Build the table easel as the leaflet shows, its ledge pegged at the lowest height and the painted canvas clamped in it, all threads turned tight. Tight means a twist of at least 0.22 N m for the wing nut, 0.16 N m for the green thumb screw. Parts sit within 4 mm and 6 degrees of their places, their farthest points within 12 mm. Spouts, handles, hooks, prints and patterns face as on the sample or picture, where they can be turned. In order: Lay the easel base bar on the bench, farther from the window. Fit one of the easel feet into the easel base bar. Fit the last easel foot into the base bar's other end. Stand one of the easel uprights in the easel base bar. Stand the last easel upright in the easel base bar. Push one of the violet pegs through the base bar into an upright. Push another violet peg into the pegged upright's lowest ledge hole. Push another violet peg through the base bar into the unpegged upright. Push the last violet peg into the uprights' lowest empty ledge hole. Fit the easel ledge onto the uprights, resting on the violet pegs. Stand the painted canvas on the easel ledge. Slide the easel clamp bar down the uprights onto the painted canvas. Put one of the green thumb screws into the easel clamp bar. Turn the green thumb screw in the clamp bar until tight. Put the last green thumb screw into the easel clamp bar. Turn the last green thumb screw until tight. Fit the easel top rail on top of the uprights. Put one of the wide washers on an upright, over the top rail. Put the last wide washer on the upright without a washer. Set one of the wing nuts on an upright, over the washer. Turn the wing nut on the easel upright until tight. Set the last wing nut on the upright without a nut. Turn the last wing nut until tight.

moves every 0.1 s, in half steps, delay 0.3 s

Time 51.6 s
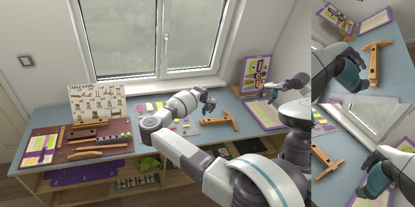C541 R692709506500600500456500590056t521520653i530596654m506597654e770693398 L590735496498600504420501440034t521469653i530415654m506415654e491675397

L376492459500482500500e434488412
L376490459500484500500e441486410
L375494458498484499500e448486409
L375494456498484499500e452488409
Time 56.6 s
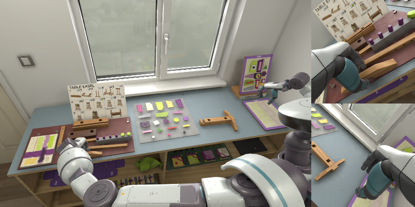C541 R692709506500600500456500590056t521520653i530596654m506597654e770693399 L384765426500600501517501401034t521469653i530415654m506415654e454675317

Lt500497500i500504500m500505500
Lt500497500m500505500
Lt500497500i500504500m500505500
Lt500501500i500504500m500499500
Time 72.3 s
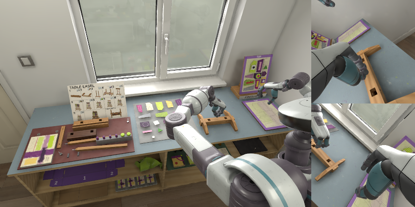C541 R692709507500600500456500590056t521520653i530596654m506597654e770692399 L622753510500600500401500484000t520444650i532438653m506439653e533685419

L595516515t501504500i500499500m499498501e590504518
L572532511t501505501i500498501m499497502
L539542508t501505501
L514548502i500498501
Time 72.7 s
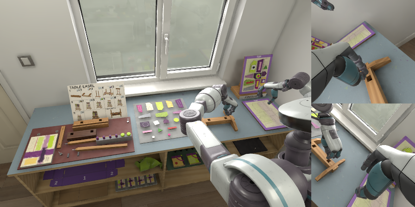C541 R692709506500600500456500590056t521520653i530596654m506597654e770692399 L645753513500600500401500484000t519445650i531436654m505438653e553685425

L498542499t501497499i500503499m500502499
L498532499t503483494i499512495m501506497
L496530499t504471487i499519491m501510495
L494536500t504475489i499517492m501508496
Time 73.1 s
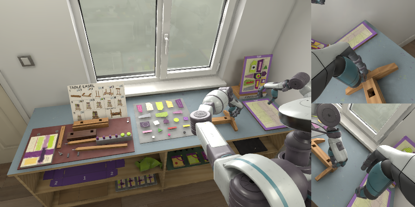C541 R692709506500600500456500590056t521520653i530596654m506597654e770693399 L652760514500600500401500484000t520450651i531434655m504435655e560688424

Lt503484493i497508497m501504498
L491532502t500498498i496498501m501500500
Lt499505501i497494503m501498502
Lt499511503i499491504m500496503
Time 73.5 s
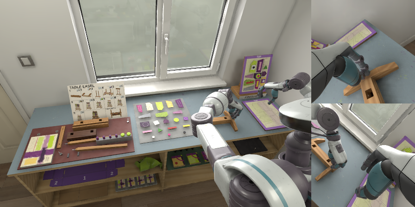C541 R692709506500600500456500590056t521520653i530596654m506597654e770693398 L653763514501600501401502484000t521439647i535444651m504440652e562690424

Lt499512504i501491504
L493530504t498512503m499496503
L491518504i502490504
L491504504m499495503e491492504
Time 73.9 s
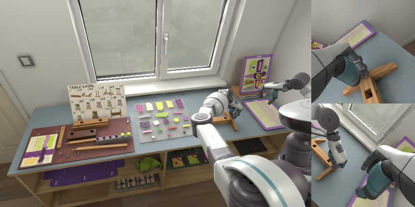C541 R691709505500600500456500590056t521520653i530596654m506597654e770693398 L653763514501600501401501484000t519440647i532442652m505439652e562690424

L493482504t497512503i503490504m499495503
L495460503
L498450499
L499458498t500498499i499504498m500501499
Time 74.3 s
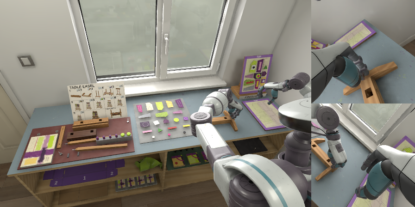C541 R692709506500600500456500590056t521520653i530596654m506597654e770693399 L652762514500600501401500484000t520442647i534436655m504439653e560689424

L499480498t503482494i497513495m501506497
L500496500t502510502i498501500m501499500
Lt501511504i498497502m501498501
Lt500510504
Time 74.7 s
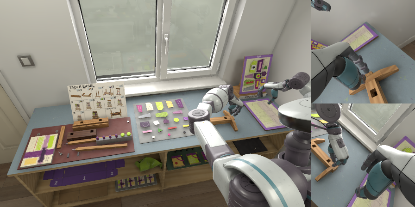C541 R692709506500600500456500590056t521520653i530596654m506597654e770693399 L652753514500600501401500484000t518447648i534437654m504436654e557685425

Lt501503502
Lt501499501i499501499 B500502500
Lt501498500m500501499 B500504499
Lt501497500 B500507498
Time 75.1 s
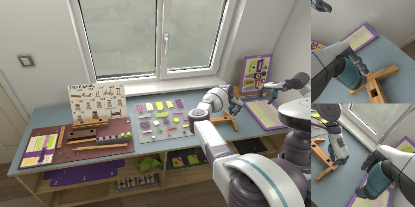C541 R692709506500600500456500590056t521520653i530596654m506597654e770693399 L652753514500600501401500484002t518457652i532434656m505434655e557685425

Li499500500m501501500 B501511497
Lt501497501 B501514496
B501517495
Lt502497501 B501520495
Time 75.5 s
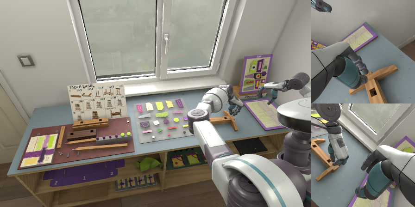C541 R690709505500600500456500590056t521520653i530596654m506597654e768693397 L650754513500600501401500484000t520454652i531435655m505435655e555685425

Lt501496500i499502499m500501499 B502523494
Lt502486495i499510496m500505497 B502525493
Lt503475489i499517492m501508495 B502527492
Lt504471486i499520490m501509495 B502530492
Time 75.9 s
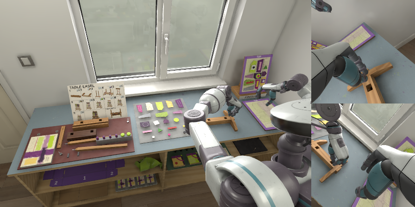C541 R686709502500600500457500590056t521520653i530596654m506597654e763693393 L646754511500600501401500485000t521452653i530435655m506435655e551685423

Lt503480491i499514493m501505497 B502532491
Lt502489495i499509496m500502499 B502534491
Lt501496498i500504498m499500500 B502536490
Lt500503500i500499500m499497501 B503537490
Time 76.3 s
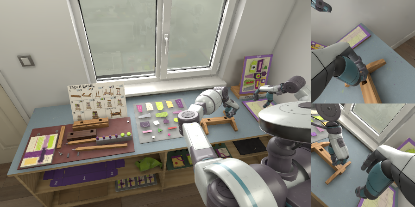C541 R679709497500600500459500591056t521520653i530596654m506597654e754693387 L640754506500600501401500487000t520447651i530437654m506439653e543685421

B503539490
Lt500502500m500498501 B503540490
B503541489
Lt502488496i500508497m501504499 B503541488
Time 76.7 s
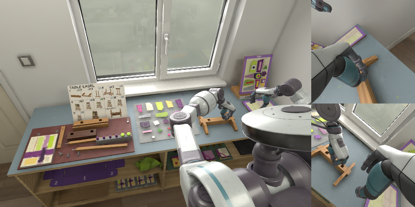C541 R670709490500600500462500592056t521520653i530596654m506597654e743693378 L631754501500600501400500490000t520450651i531436654m505437653e532685419

Lt504476490i499516493m501508496 B503541488
Lt504470486i499520491m501510495 B502541489
Lt503479490i498515493m500507496 B502541489
Lt503487494i500510496m500504498 B503541489
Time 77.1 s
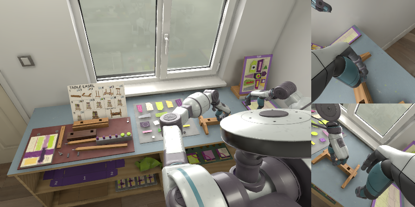C541 R659709483500600500465500594056t521520653i530596654m506597654e728693369 L620754495500600501400500494000t520448651i531437654m506437654e519685416

Lt504494497i505506498m500502499 B503541489
Lt501502500i499500500m500499500 B503540489
Lt500506501i500497501m500497501 B503539489
B503537490
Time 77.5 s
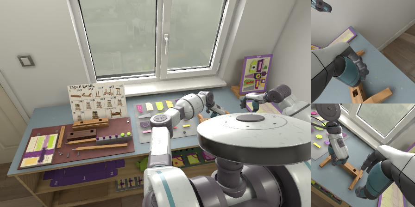C541 R649709476500600500468500595056t521520653i530596654m506597654e714693360 L610753489500600501400500497000t520446650i532438654m505438653e506685413

Li500498501m500499501 B502535491
Lt501496499i499503499m500502500 B502534491
Lt503482494i498512495m501506497 B502532491
Lt505471488i498520491m501510495 B502530492
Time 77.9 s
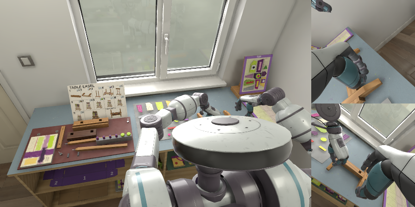C541 R637709469500600500471500596056t521520653i530596654m506597654e697693350 L599754484500600501400500500000t519452651i532435655m505436654e491685411

Lt504475489i498517492 B502527493
Lt504484493i502513494m501505497 B502525493
Lt504491497i505509497m501502499 B501522494
Lt501501500i497500500m501500500 B501519495
